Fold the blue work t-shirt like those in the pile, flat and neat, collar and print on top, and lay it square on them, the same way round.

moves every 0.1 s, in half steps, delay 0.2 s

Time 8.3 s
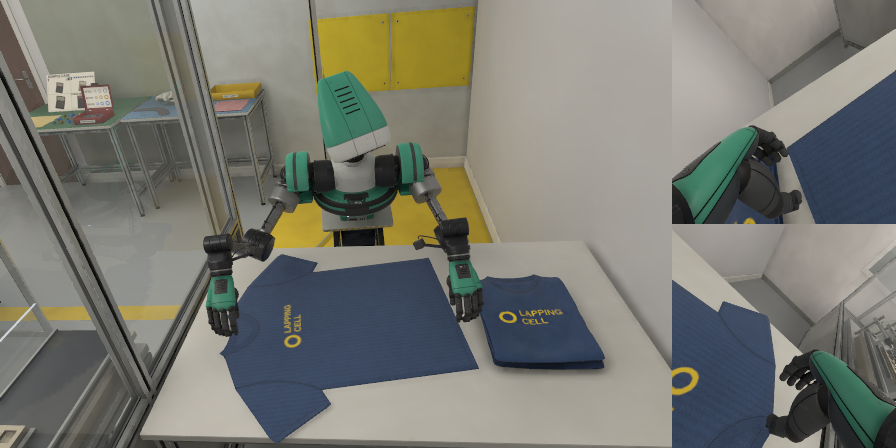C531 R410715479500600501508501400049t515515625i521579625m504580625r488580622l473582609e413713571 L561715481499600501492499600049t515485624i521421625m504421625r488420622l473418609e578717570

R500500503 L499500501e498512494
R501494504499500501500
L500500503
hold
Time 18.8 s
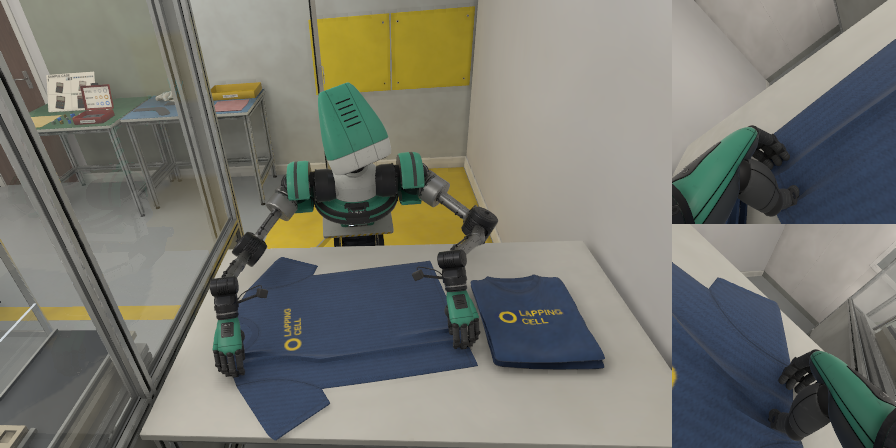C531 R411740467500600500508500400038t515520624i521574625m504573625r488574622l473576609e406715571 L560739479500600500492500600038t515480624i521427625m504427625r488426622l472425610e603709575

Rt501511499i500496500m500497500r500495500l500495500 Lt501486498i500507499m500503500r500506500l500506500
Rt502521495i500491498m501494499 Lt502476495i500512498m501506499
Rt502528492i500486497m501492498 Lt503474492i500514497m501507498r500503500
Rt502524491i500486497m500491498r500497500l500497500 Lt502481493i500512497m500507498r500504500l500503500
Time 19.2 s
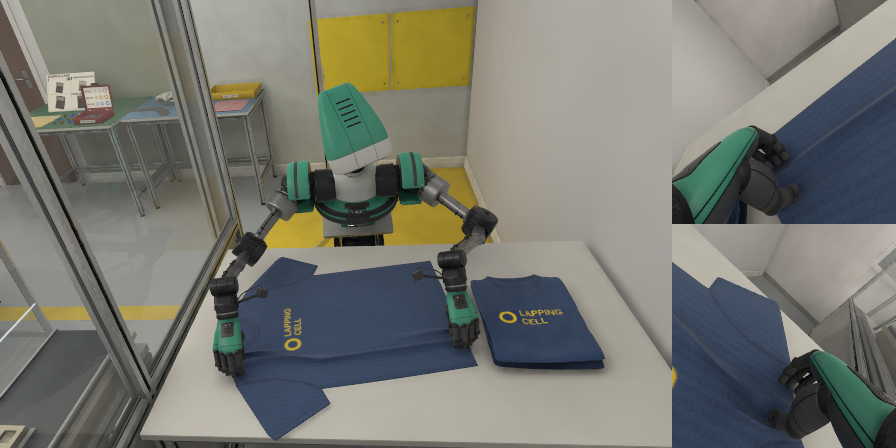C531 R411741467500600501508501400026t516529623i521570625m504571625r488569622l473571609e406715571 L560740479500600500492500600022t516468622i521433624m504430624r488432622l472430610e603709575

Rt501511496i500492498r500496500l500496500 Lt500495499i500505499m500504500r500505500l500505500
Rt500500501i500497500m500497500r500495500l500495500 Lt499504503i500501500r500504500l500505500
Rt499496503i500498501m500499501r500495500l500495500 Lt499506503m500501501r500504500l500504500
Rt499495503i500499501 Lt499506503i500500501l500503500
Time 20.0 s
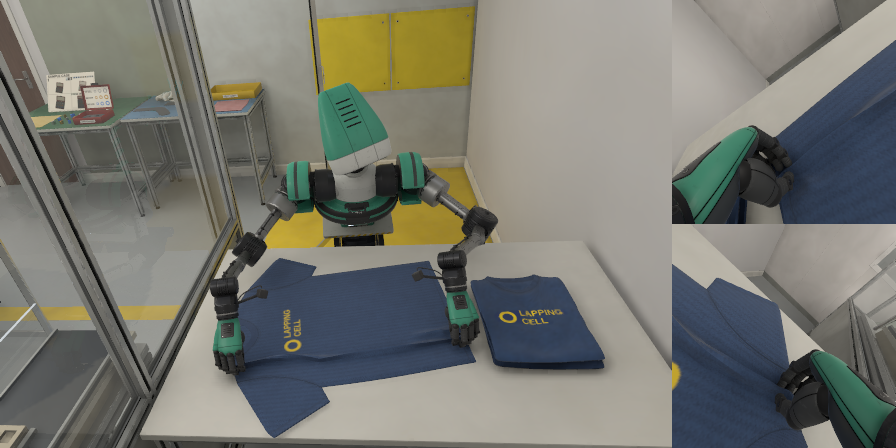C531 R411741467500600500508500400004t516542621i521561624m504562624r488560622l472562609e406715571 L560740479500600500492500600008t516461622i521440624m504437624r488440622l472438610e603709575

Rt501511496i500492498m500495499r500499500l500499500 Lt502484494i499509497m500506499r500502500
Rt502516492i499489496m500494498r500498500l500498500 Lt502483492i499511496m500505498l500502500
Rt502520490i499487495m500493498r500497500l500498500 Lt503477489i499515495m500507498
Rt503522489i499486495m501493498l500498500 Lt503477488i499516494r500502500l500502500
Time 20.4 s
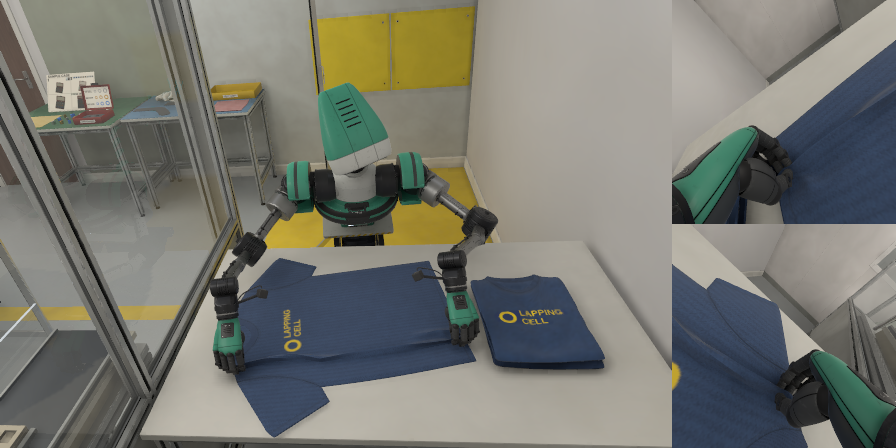C531 R411741467500600500508500400000t516544621i521559624m504559624r488559622l472560609e406715571 L560740479500600500492500600000t516457621i521442624m504442623r488443622l472440610e603709575

Rt503524487i500484494m501492497 Lt503476487i499517494m500507498
Rt503525486i500483493r500498500l500498500 Lt504475486i500518493m500507498r500503500l500503500
Rt503526486i499482493m500491496 Lt504474486
R500504500 Li499519492m501507497r500502500l500502500
Rl500499500 Lt503475486r500502500l500502500
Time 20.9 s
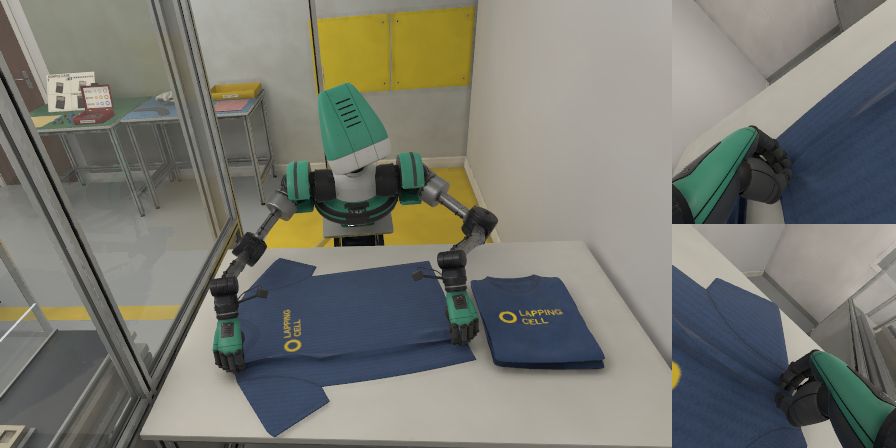C531 R411741467500600500508500400000t517545621i522559624m504558624r488556622l472558609e405715571 L560739479500600500492500600000t517455621i522442625m504445623r488445622l472443610e603709575

Ri499481492m501490496r500498500l500499500 Lt503475486i497520492m501507497
Rt503526485
Li500521491
Rl500499500 Lt504474486i499521491r500501500l500501500
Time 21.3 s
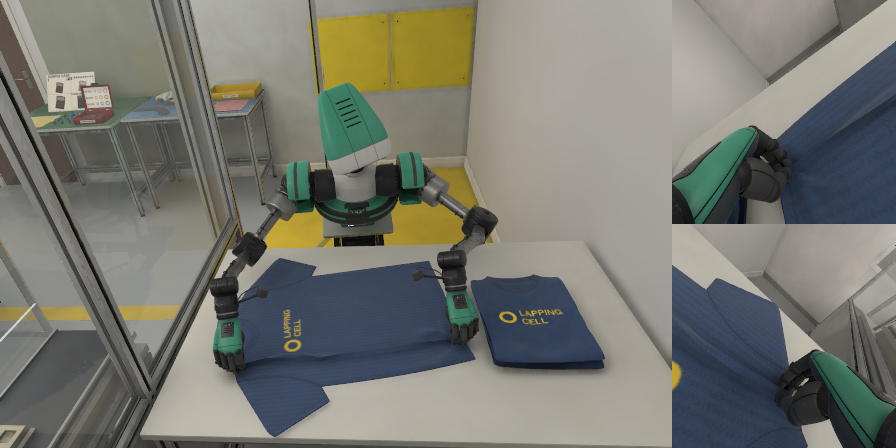C531 R411741467500600500508500400000t517545621i522560625m505558625r488554622l472556609e405715571 L560739479500600500492500600000t515454621i520442625m504446624r488448622l472446610e603709575

hold
Li491517493m500508497l500501500
Lt503475486r500501500
Ll501501500
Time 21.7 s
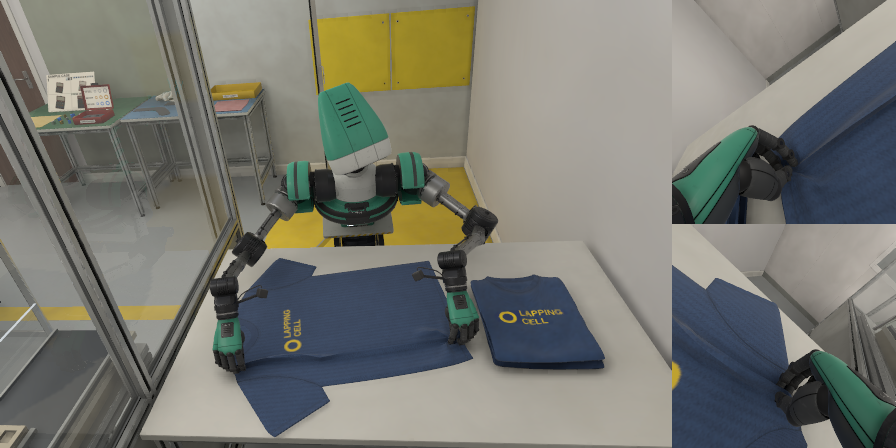C531 R411741467500600500508500400000t517545621i522560625m505558625r488554622l472555609e405715571 L560740479500600500492500600000t517452621i529445625m504446624r488448622l472446610e603709575

Lt504474485i492519492m501509496r500502500l501502500
hold
hold
Lm501510496
Lt503473485
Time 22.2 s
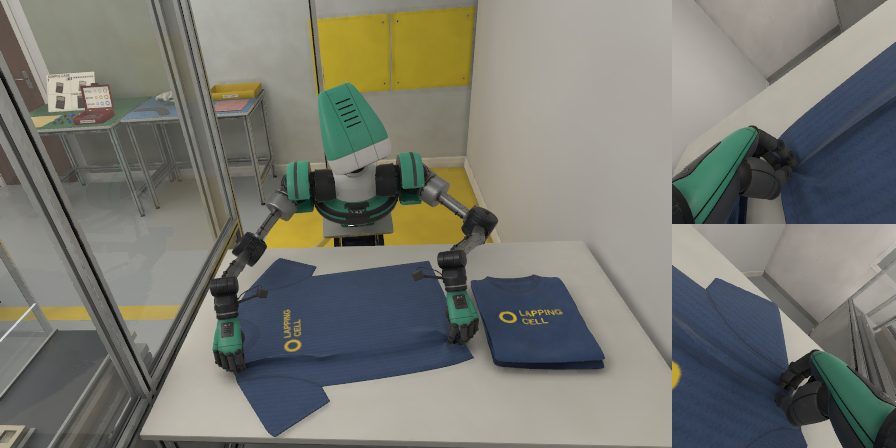C531 R411741467500600500508500400000t517545621i522560625m505558625r488554622l472555609e405715571 L560739479500600500492500600000t517452621i529447625m503446625r488451622l473449610e603709575

R500502500 L500502500r500501500l500501500
R500492500 L500494500e504490499
R500482500 L500484500t503473484
R500472500t503527485 L501472499
R499464501 L501466501
R499460501 L501462501
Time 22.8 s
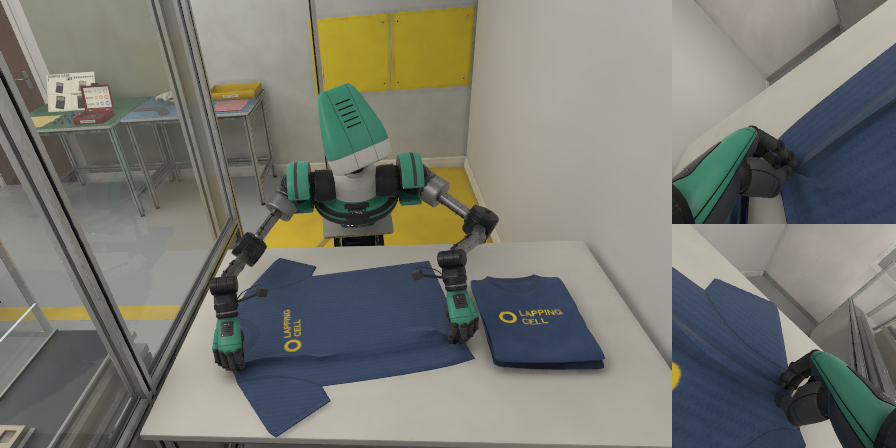C531 R411739467500600501508501400000t517545621i522560625m505557625r488554622l472555609e405714570 L560738479500600500492500600000t516451621i529447625m503446625r488452622l473450610e603707574

R499460501i498480492e495478494 L501462501
R500460500m500490496 L500460500
R497460500 L501460501
R499458501 L501460501
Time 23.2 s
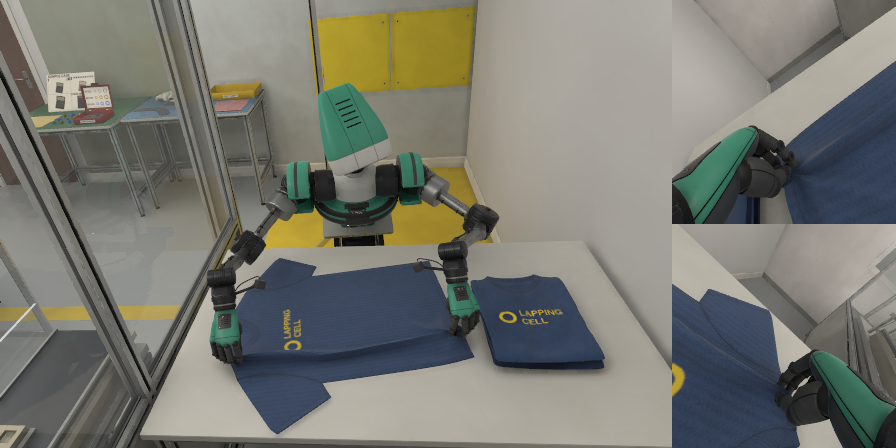C531 R411731467500600501508500400000t517545621i521560625m505558625r488554622l472555609e405710569 L561730479500600500492500600000t516451621i529447625m503446625r488452622l473450610e603705573

R499460501r500499499 L501460501
R499462501l500499500 L500464500
R499468501 L500468500
R499472501 L500472500
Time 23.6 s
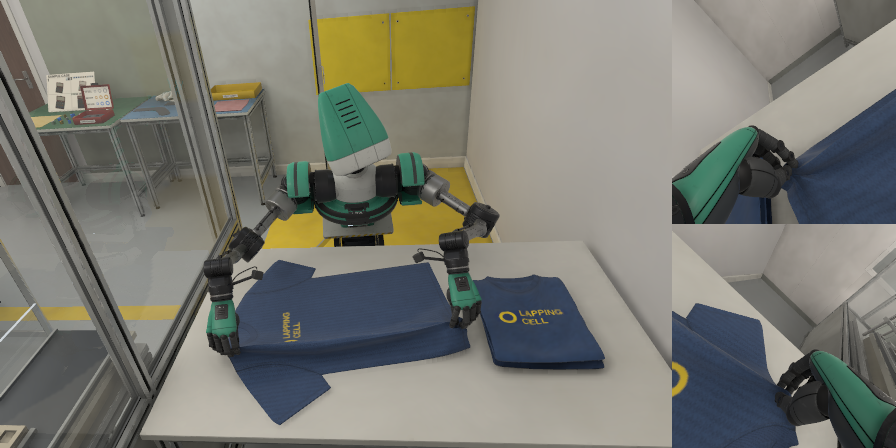C531 R411723467500600501508501400000t517545621i521560625m505557625r488553622l472555609e405706567 L561722479500600500492500600000t516451621i529447625m503446625r488452622l473450610e602702572

R499478501 L501480501
L501488501
hold
hold
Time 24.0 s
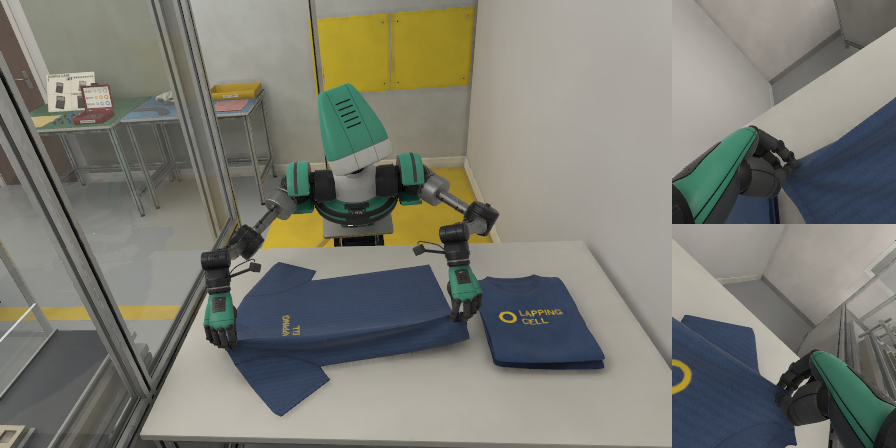C531 R410718467500600501508501400000t517545621i521560625m505557625r488553621l472554609e405704566 L561717479500600500492500600000t516451621i529447625m503446625r488452622l473450610e601700571

Rm500490496 L500500500
hold
R501498501m500490495
Rt503528484i499479491
Rm501490495
hold
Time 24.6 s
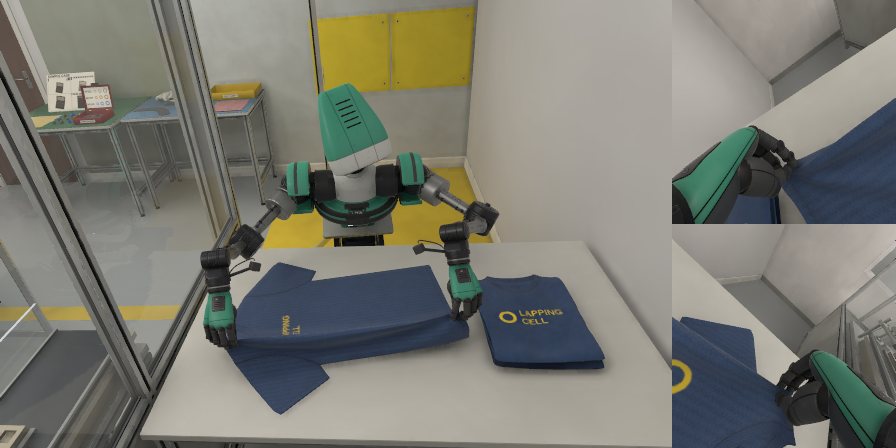C531 R411717467500600501508501400000t517545621i520560625m504556625r488553621l472554609e405704566 L561717479500600500492500600000t516451621i529447625m503446625r488452622l473450610e601700571

Rt504527485
hold
hold
Rr500499500
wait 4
R499490501494500500500 L500490497496502501500
R497482500492502499500 L499482493493502501500
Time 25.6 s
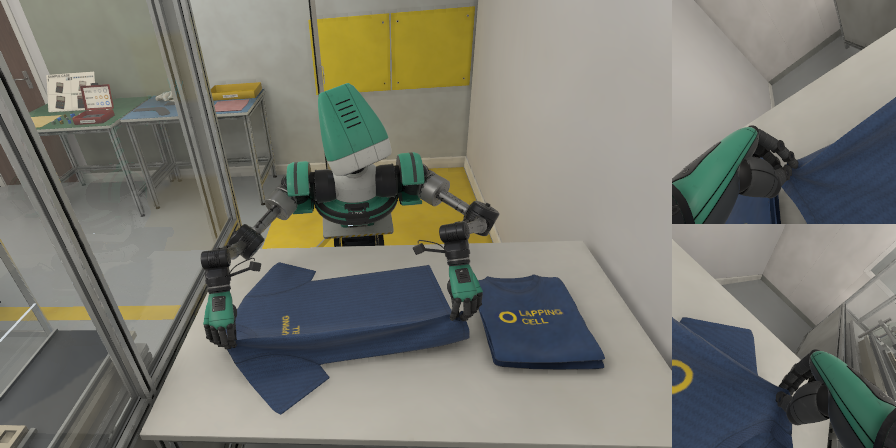C531 R411718467500600501508501400000t515546621i516560625m504556625r488552621l472554609e405704566 L561717479500600500492500600000t516451621i529447625m503446625r488452622l473450610e601700571

R496476501490502501500 L498474489490502501500
R496474501490502501500 L497472487489502499500
R496470501487504501500 L498470486487502501500
R497466500486504499500 L498468486487504501500
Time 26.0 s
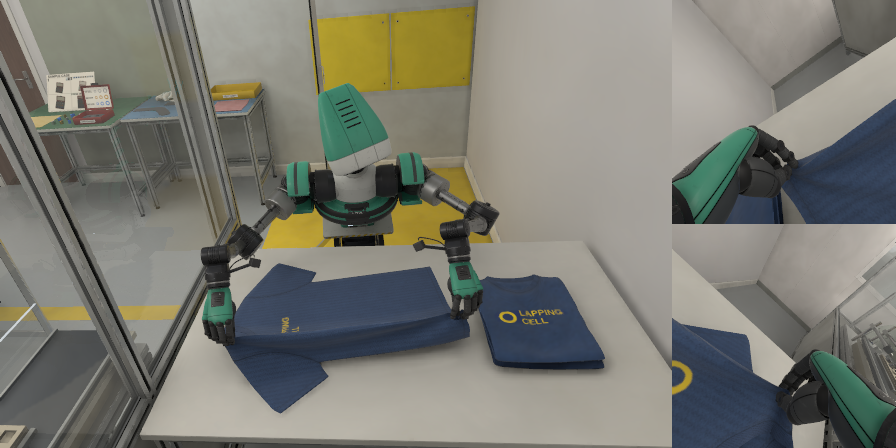C531 R410713467500600494507494400000t515546621i516560625m504556625r488552621l472554609e404705568 L560713477500600494494506600000t516451621i529447625m503446625r488452622l473450610e601700571

R497464500486504499500 L498464483486504499500
R496464501484502500500 L497462481483502499500e501488499
R494462500484504500500 L497462481483502499500
R494460500483504499500 L497462481483504499500
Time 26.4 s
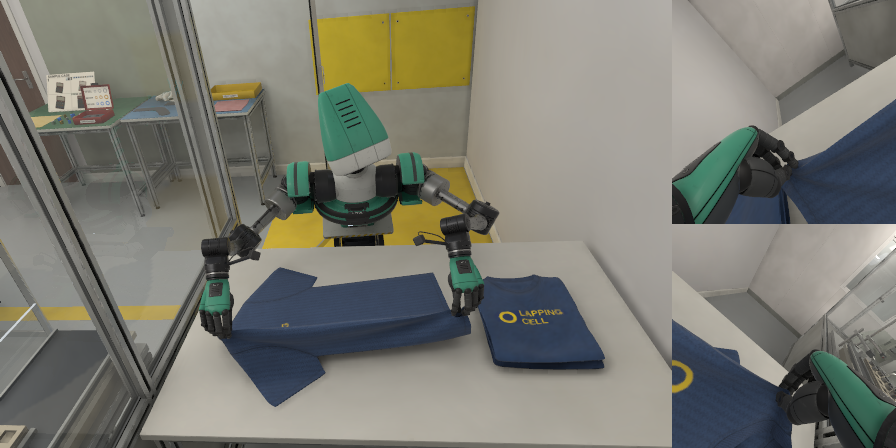C531 R410706466500599484504484401000t515546621i516560625m504556625r488552621l472554609e402706569 L560706473500599484496516599000t516451621i529447625m503446625r488452622l473450610e601698570

R496456501483504499500 L498458480482504500500
R496458501482504500500 L498456480482504500500
R496456501482504500500 L496456480482504500500
R496458501482504500500 L496458480482504500500
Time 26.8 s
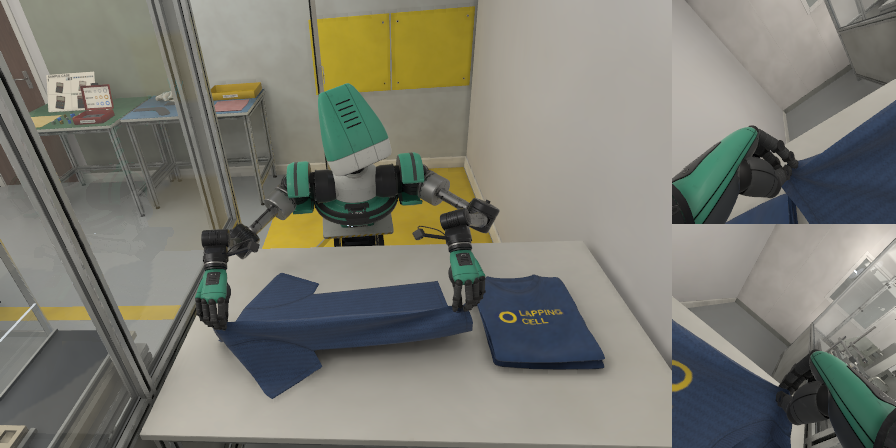C531 R409698465499596472502472404000t515546621i516560625m504556625r488552621l472554609e400706571 L559698468499596472498528596000t516451621i529447625m503446625r488452622l473450610e601696569

R494458500482504500500 L497458479482504500500
R494458500482504500500 L497456479482504500500
R496456501483504499500 L497456479482504500500
R496458501483504499500 L498458480482502500500
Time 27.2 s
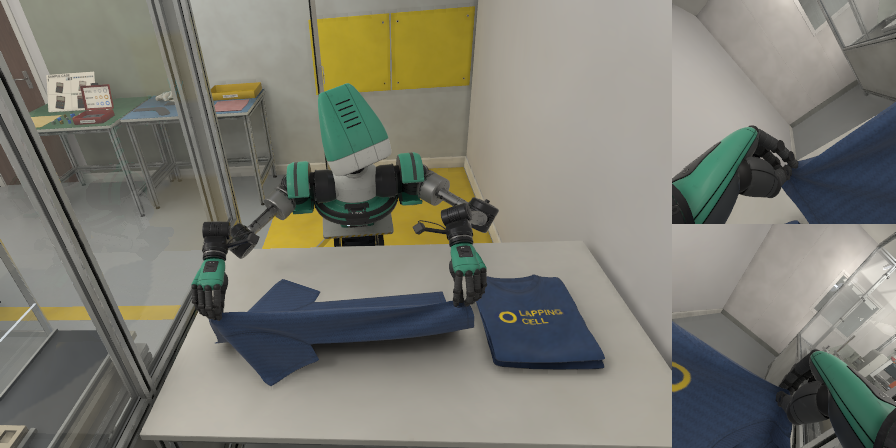C531 R408690465498592461500461408000t515546621i516560625m504556625r488552621l472554609e399706572 L558690464498592462501538592000t516451621i529447625m503446625r488452622l473450610e600696569

R496458501482504500500 L498460480482502500500
R494460500482504500500 L498460480482504500500
R494462500483504499500 L497462481482504500500
R494462500484504500500 L497462481483504499500m502511494
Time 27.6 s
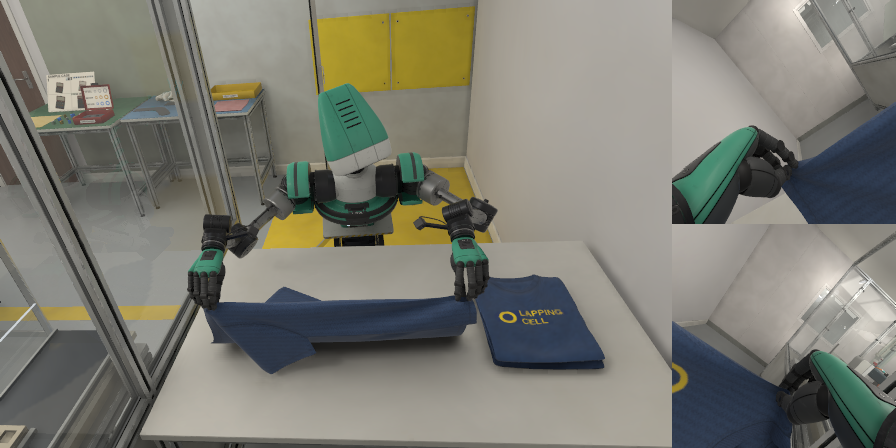C531 R407681464497586449497449414000t515546621i516560625m504556625r488552621l472554609e398706573 L557680458496586449503551586000t516451621i529447625m503446625r488452622l473450610e598694567

R496466501484504500500 L498464483484502500500e495490497
R497466500484502500500 L498466483484502500500e496490498
R496470501487502501500 L498470486486502499500
R496472501489502499500 L498474486489502499500
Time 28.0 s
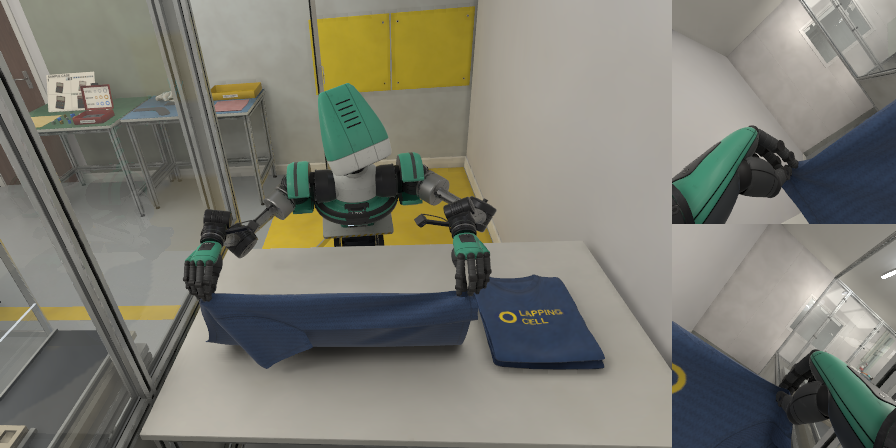C531 R406673464496580440495439421000t515546621i516560625m504556625r488552621l472554609e398706573 L557673454495580440505560580000t517451621i529447625m504446625r488452622l473450610e597692566

R497476500489504499500 L499476487489502499500
R497478500492502499500 L499478490490502501500
R499486501494502500500
L500492500
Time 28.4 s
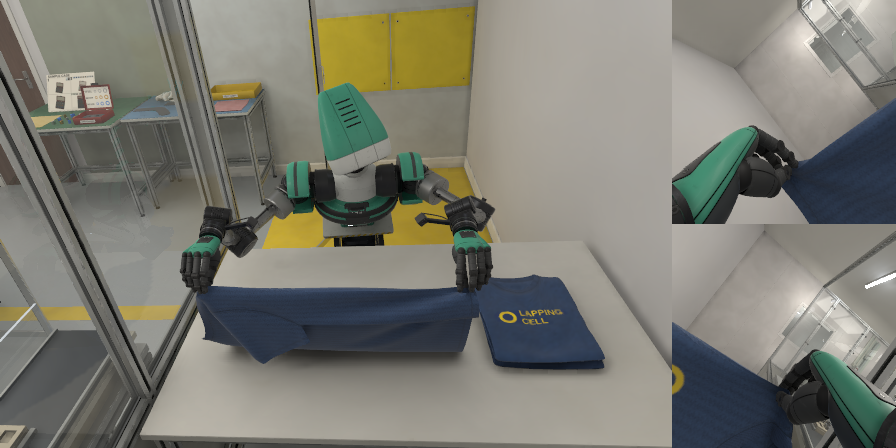C531 R405668463495575434494434425000t515546621i516560625m504556625r488552621l472554609e398706573 L556668451494575434506566575000t517451621i529447625m504446625r488452622l473450610e595692565

hold
hold
hold
hold
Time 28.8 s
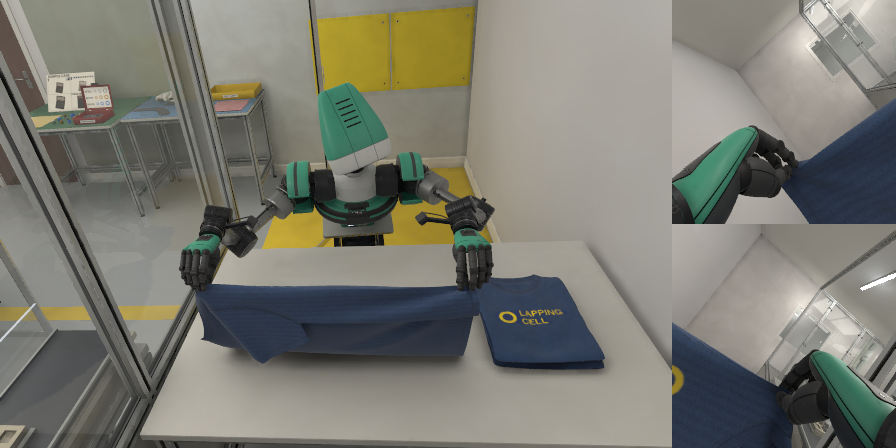C531 R405667463495574433493433426000t515546621i516560625m504556625r488552621l472554609e398706573 L556667451494575434506566575000t517451621i529447625m504446625r488452622l473450610e595691565

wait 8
R500492503 L501492501
R501480504e500482503 L500480503497500500500e493494501
R501468504e505470506 L500468506e487484503
R500456506497500500500e508458509 L500458506e483470507
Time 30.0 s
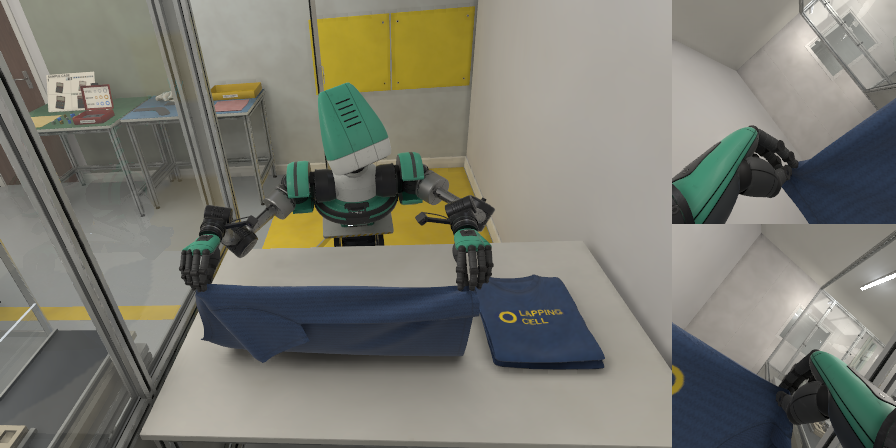C531 R405667463495574433493433426000t515546621i516560625m504556625r488552621l472554609e398705573 L556667451494575434506566575000t517451621i529447625m504445626r488452622l473450610e594691565

R500452506e511452509 L502454506e481460509
R500446503e512446508 L500446503e478452509
R499444501e515442505 L501444501e477450507
R499448501e514444507 L500448500e480450507
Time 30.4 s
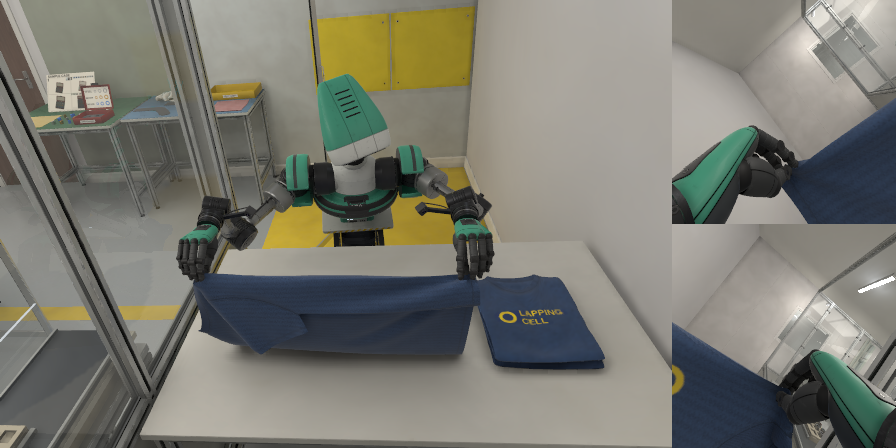C531 R405657464495574432493432427000t515546621i516560625m504556625r488552621l472554609e400695575 L556657452494574433506567574000t517451621i529447625m504445626r488452622l473450610e591683566

R501456501e511450509 L501456501e485454510
R501458501e509452510 L501460501e488454511
R500458500e508450509 L500460500e487454509
R500458500e509452508 L500458500e487454509
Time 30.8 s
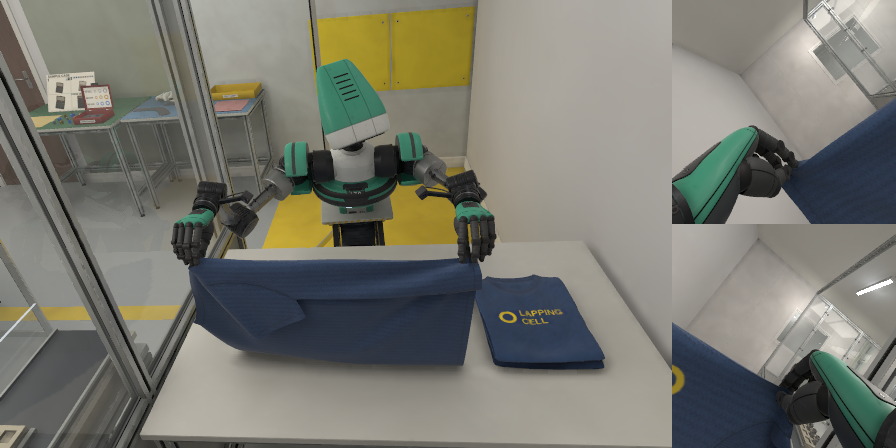C531 R405647464495574433493433426000t515546621i516560625m504556625r488552621l472554609e402684576 L556647452494574433506567574000t517451621i529447625m504445626r488452622l473450610e587673568

R499460501e509454508 L501460501e487456509
R499460501e508454509 L501460501e487456509
R499460501e508452509 L501460501e487454509
R500458500e509450508 L500458500e487452509
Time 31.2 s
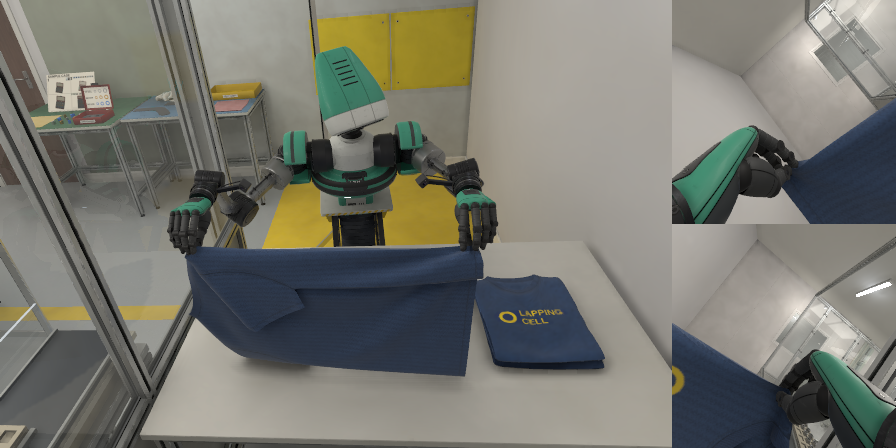C531 R405639464495574433493433426000t515546621i516560625m504556625r488552621l472554609e404674577 L556638451494574433506567574000t517451621i529447625m504445626r488452622l473450610e584663570

R500458500e509450508 L500458500e487452509
R500460500e507452507 L501460501e488452508
R500458500e508452506 L500460500e488452508
R500458500e508452506 L500462500e487452506
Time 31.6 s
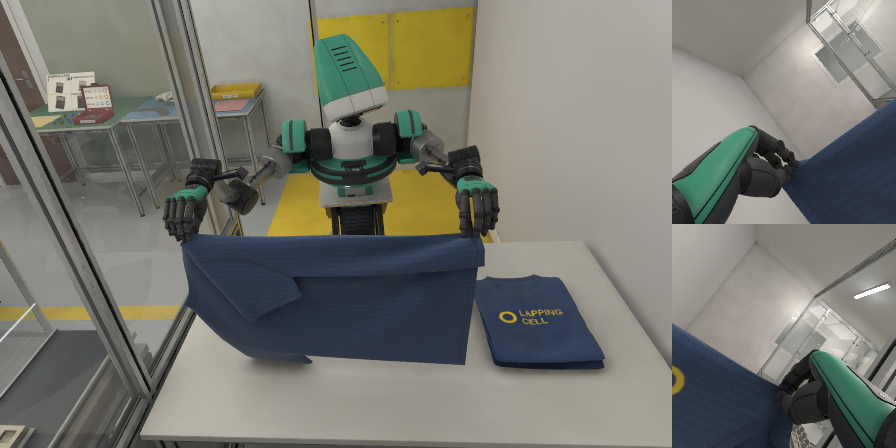C531 R405631464495574433493433426000t515546621i516560625m504556625r488552621l472554609e406666578 L556631451494574433506567574000t517451621i529447625m504445626r488452622l473450610e582656571

R500458500e508450506 L500460500e487452506
R499458501e508450506 L500458500e487450506
R499456501e510450505 L500456500e487448506
R500456500e510448505 L501456501500500500500e487448506
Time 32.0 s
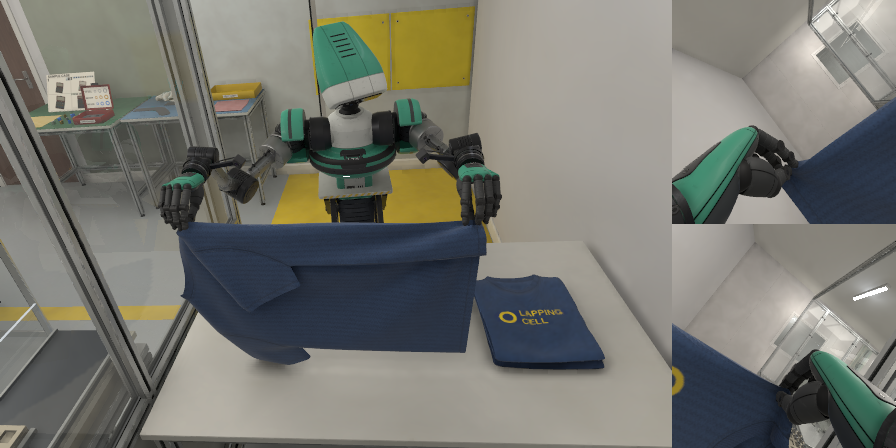C531 R405622464495574433493433426000t515546621i516560625m504556625r488552621l472554609e408654580 L556622451494574433506567574000t517451621i529447625m504445626r488452622l473450610e578643573

R501454499e508446503 L501456501e487448506
R500454500e508446503 L500456500e486446505
R500454500e508448503 L501456499e486446505
R500460500e507452505 L501460499e486450505
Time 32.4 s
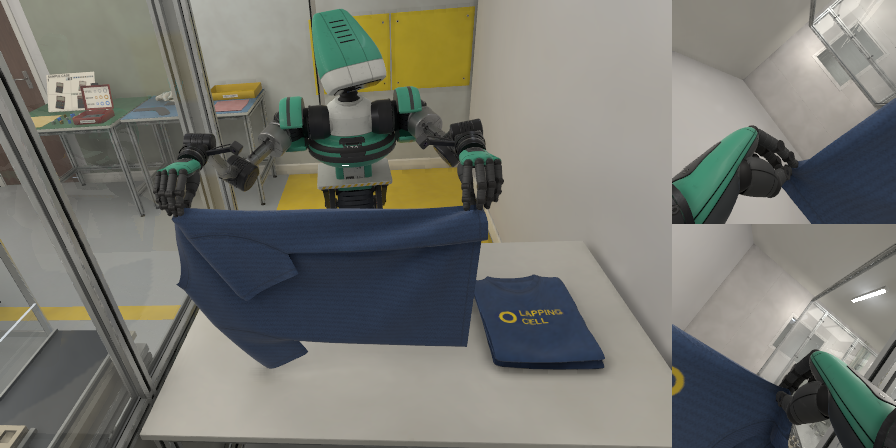C531 R405613463495574433493433426000t515546621i516560625m504556625r488552621l472554609e410643581 L556613451494574433506567574000t517451621i529447625m504445626r488452622l473450610e576632574

R500468500e505458506 L500468500500500500500e488458505
R500478500501500501500e505470503 L500480500e491470502
R500490500 L500490500e493486498
hold
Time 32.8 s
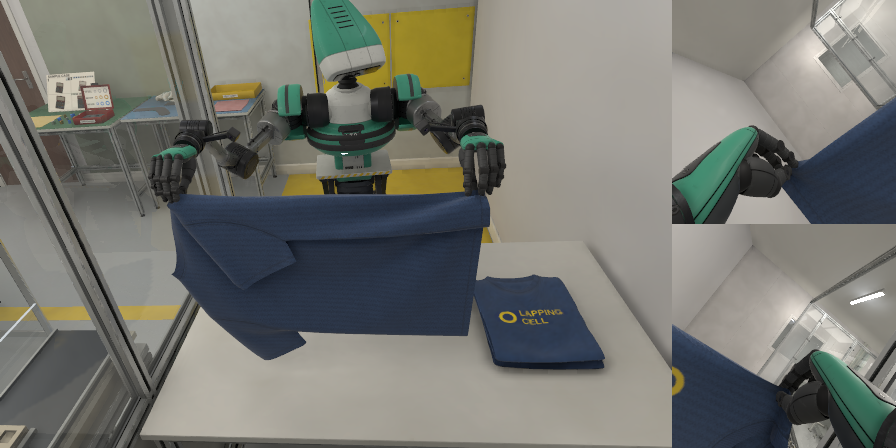C531 R405606463495574433493433427000t515546621i516560625m504556625r488552621l472554609e411636582 L556606451494574433506567574000t517451621i529447625m504445626r488452622l473450610e574625575

R499498499
L500496500500500500500
hold
hold
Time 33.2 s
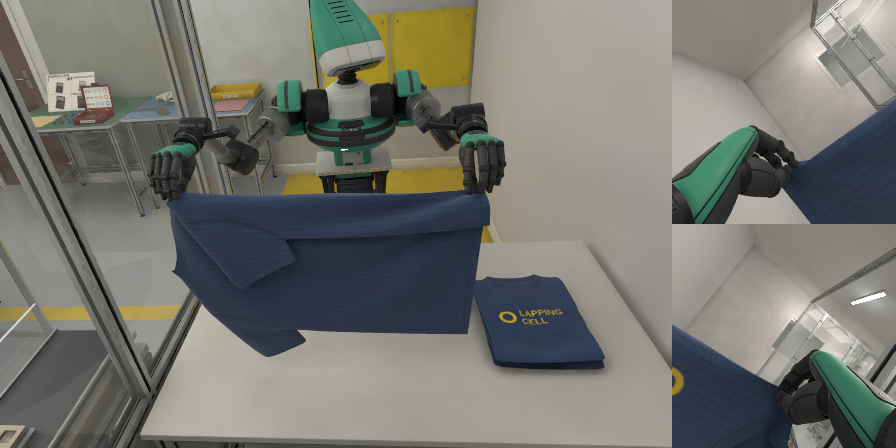C531 R405606463494574433494433426000t515546621i516560625m504556625r488552621l472554609e411634582 L556605450494574433506567574000t517451621i529447625m504445626r488452622l473450610e573624575

hold
hold
L501496501
hold
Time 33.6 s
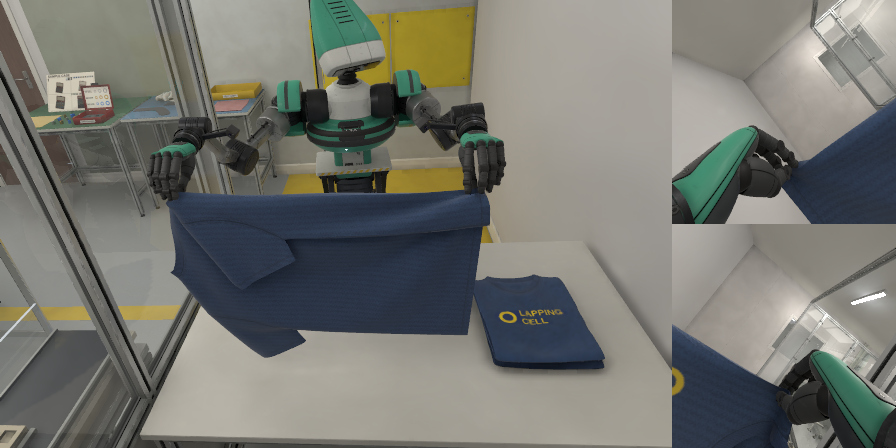C531 R405605463494574433494433426000t515546621i516560625m504556625r488552621l472554609e411634582 L556605451494574434506567574000t517451621i529447625m504445626r488452622l473450610e573623575

hold
hold
hold
hold
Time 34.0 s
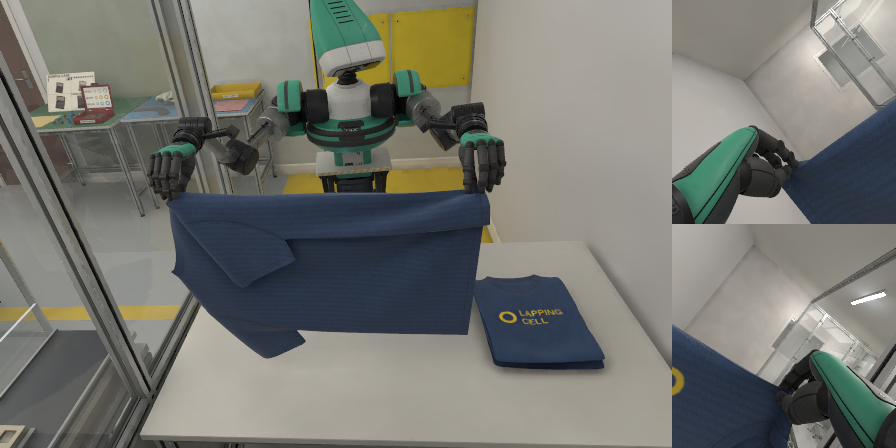C531 R405605463494574433494433426000t515546621i516560625m504556625r488552621l472554609e411634582 L556605451494574434506567574000t517451621i529447625m504445626r488452622l473450610e573623575

hold
hold
R501506513 L502506511
R501514523501500499500 L503512521
R502520530 L502518530501500499500
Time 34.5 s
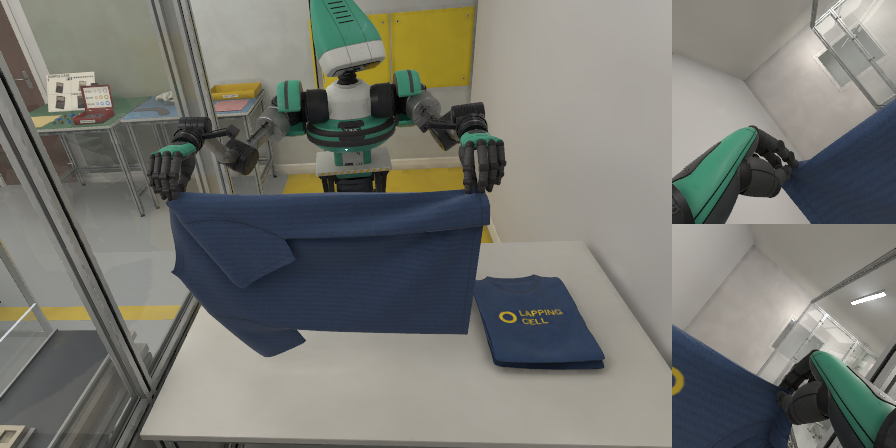C531 R405605463494574433494433426000t515546621i516560625m504556625r488552621l472554609e411634582 L556605451494574433506567574000t517451621i529447625m504445626r488452622l473450610e573623575

R502518533 L502518533
R501522534 L502522533
R501524534 L504526534
R502526536 L502526536
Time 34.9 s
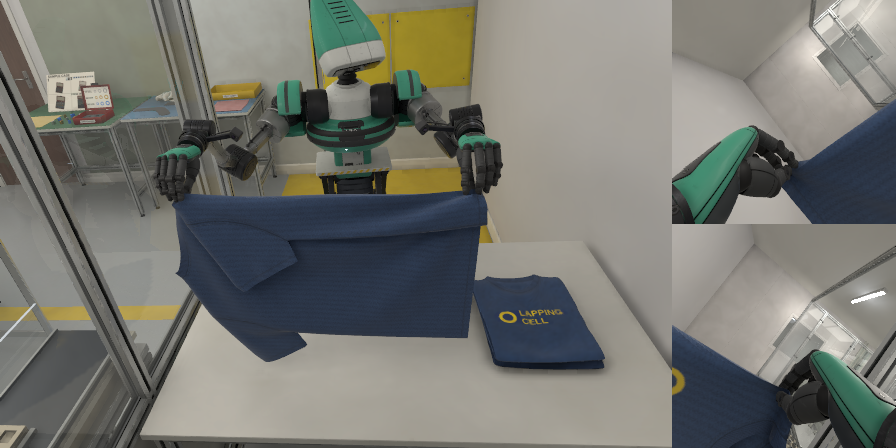C531 R406610470495575434493433426000t515546621i516560625m504556625r488552621l472554609e407642586 L557610457494575434506566575000t517451621i529447625m504445626r488452622l473450610e579633578

R503528537503500500500 L503528537503500500500
R503530540 L505530539
R503532540 L503532540
R502534541501500499500 L503534543501500499500
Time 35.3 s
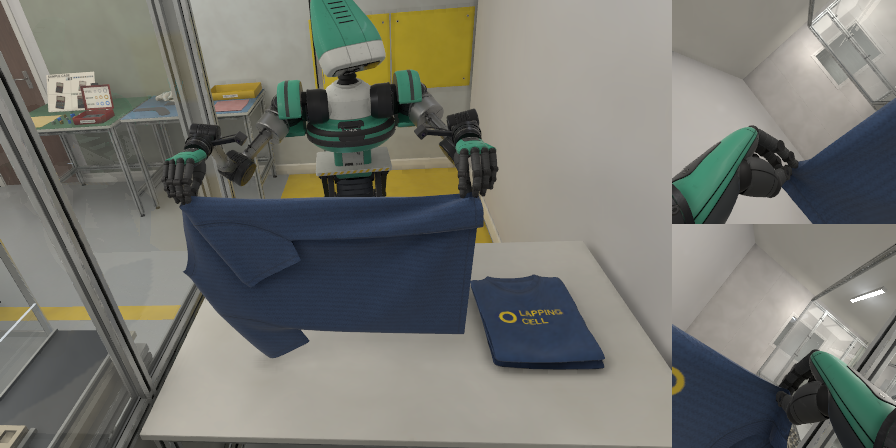C531 R406616477495575434494434425000t515546621i516560625m504556625r488552621l472554609e404649592 L557616465494575434506566575000t517451621i529447625m504445626r488452622l473450610e584641582

R503534543504500499500 L503534543504500499500
R502536544 L504536544
R503538543504500499500 L504538544503500500500
R503542546504500499500 L504540544504500499500
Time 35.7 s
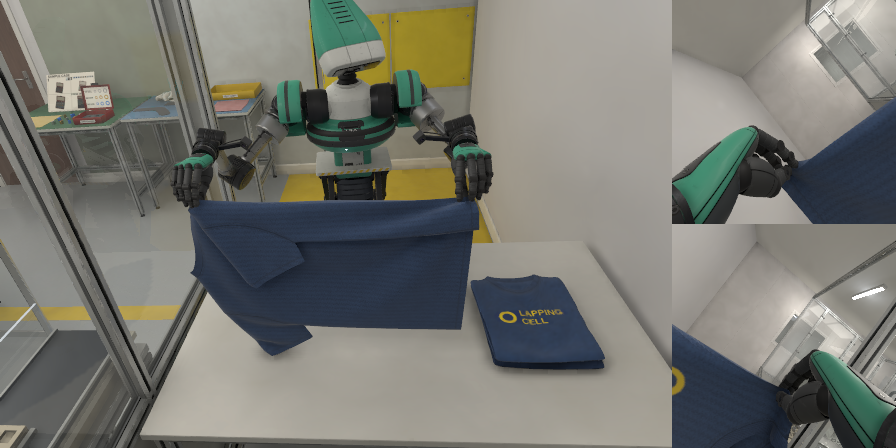C531 R407623486495576435493435424000t515546621i516560625m504557625r488552621l472554609e401656600 L558623473495576436507565576000t517451621i529447625m504445626r488452622l473450610e589649588

R503542546506500500500 L504542544
R503544546 L504542547506500500500
R504544547504500499500 L504544547506500500500
R503546548504500499500 L504546547
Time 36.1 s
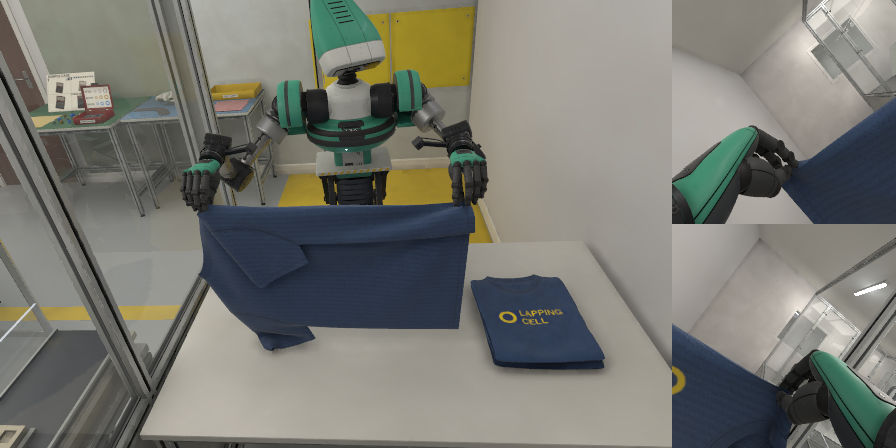C531 R408632495495578437493437423000t515546621i516560625m504557625r488552621l472554609e398662609 L559632483495578437506563578000t517451621i529447625m504445626r488452622l473450610e594656596

R503546548506500500500 L504548547504500499500
R503548548506500500500 L506548549504500499500
R504548550 L504548550506500500500
R504550550504500499500 L504550550506500500500
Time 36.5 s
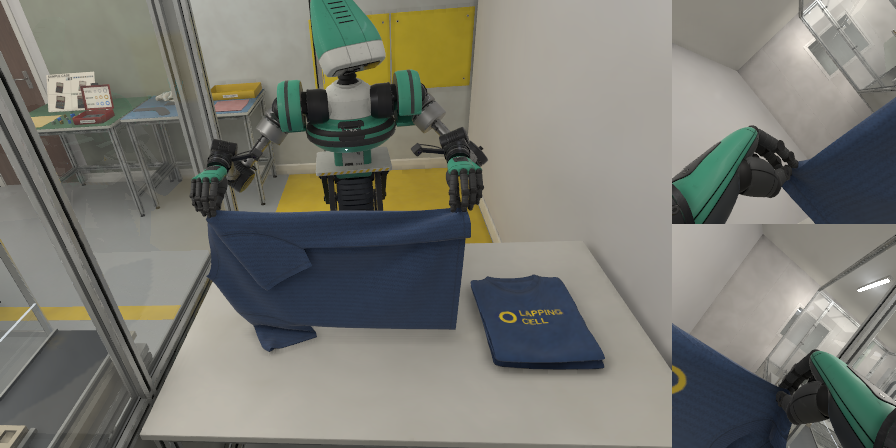C531 R409641505495580440493439421000t515546621i516560625m504557625r488552621l472554609e396667620 L560641492495579439507561579000t517451621i529447625m504445626r488452622l473450610e598662605

R504550550506500500500 L504548550
R504552550506500500500 L505550551504500499500e526512554
R504552550504500499500 L505550551504502499500
R504552550504500499500 L505552551504502499500
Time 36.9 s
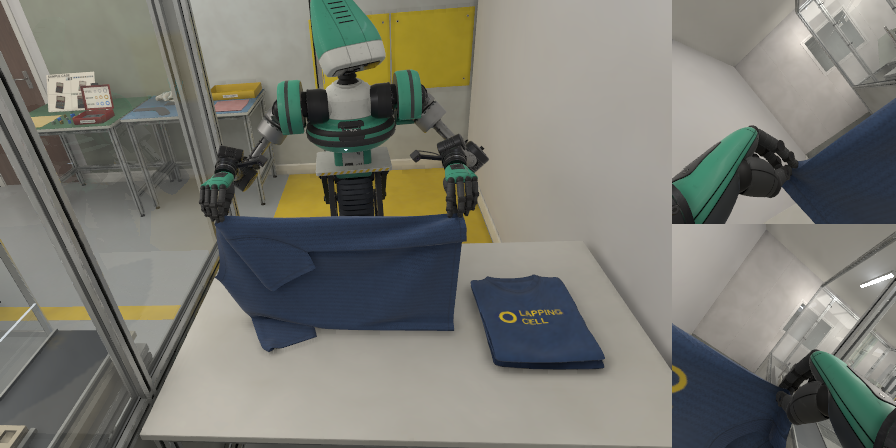C531 R410652515495581442493442419000t515546621i516560625m504556625r488552621l472554609e397673632 L560652503495581442506558581000t517451621i529447625m504445626r488452622l473450610e603666616

R504552550506500500500 L504552550506500500500
R504552550506500500500 L504552550506500500500
R504552550 L504552550504500499500
R504552550504500499500 L504552553504500499500
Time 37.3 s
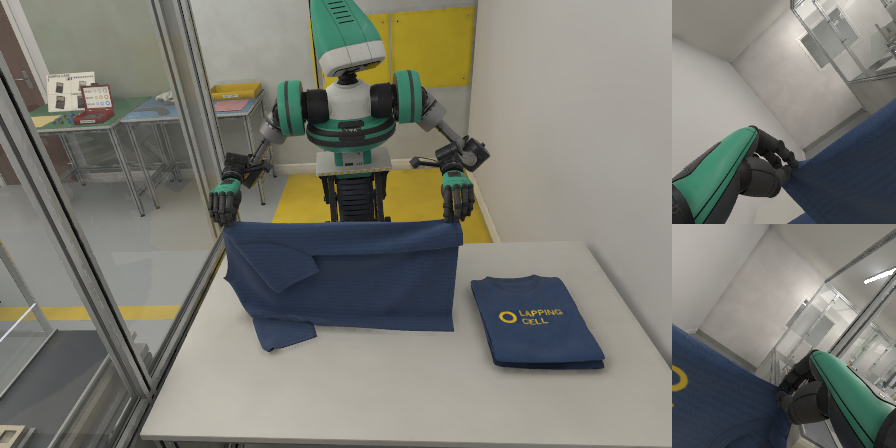C531 R411663526496583444493444417000t515546621i516560625m504556625r488552621l472554609e400677646 L561662513495583444507556583000t517451621i529447625m504445626r488452622l473450610e607668628

R504552550506500500500 L504552553506500498500
R504552550506502500500 L505552551507500499500
R504552550507502499500 L504552550
R503552551507500499500 L504552550506500500500
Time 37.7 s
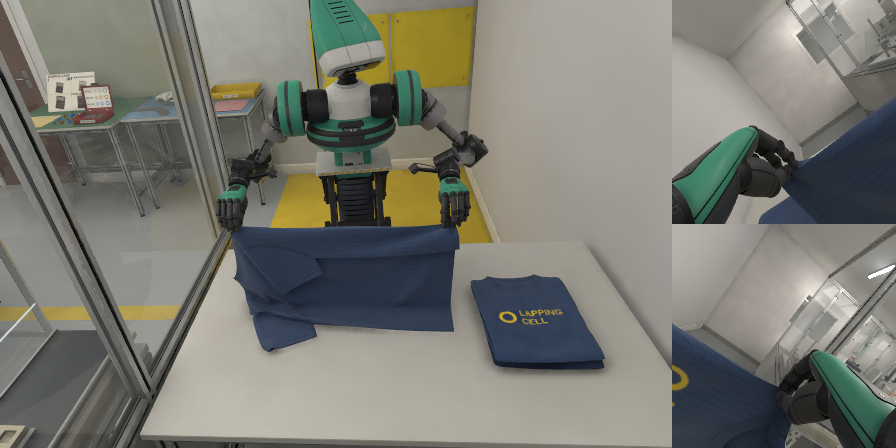C531 R412673536496584447493446416000t515546621i516560625m504556625r488552621l472554609e405679660 L562673524496585447507553584000t517451621i529447625m504445626r488452622l473450610e609669640

R504550550507500499500 L504552550507500499500
R504552550507500499500 L504550550507500499500
R503550548506500500500 L504550550507500499500
R503550548506500500500 L504550550507500499500
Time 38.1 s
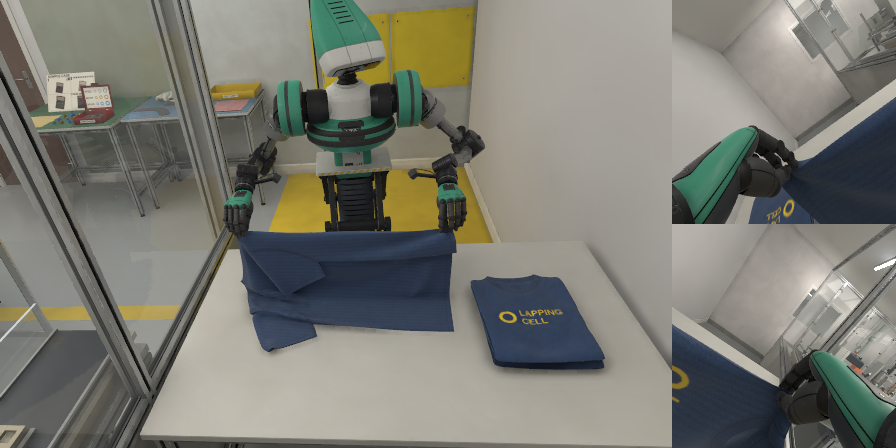C531 R413684547496587451492450413000t515546621i516560625m504556625r488552621l472554609e410677673 L563684534496587451507550587000t517451621i529447625m504445626r488452622l473450610e609669652

R504550547507500499500 L506550549507500499500
R504548547507500499500 L503550548e494490551
R506548546 L504548547504500499500e493490549
R504548544504500499500 L504548547507500499500e489490547
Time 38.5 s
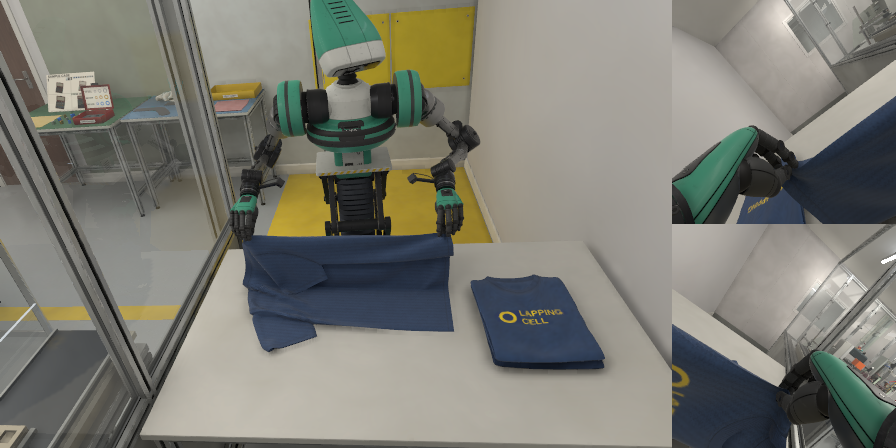C531 R413693556496589454492454412000t515546621i516560625m504556625r488552621l472554609e413674681 L564693543496589454507546588000t517451621i529447625m504445626r488452622l473450610e608668661

R504546544507500499500 L504546544507500499500e486492544
R502544544507500499500 L503546546507500499500e487490543
R502546544506500500500 L503546546
R503542543506500500500 L503542543504500499500
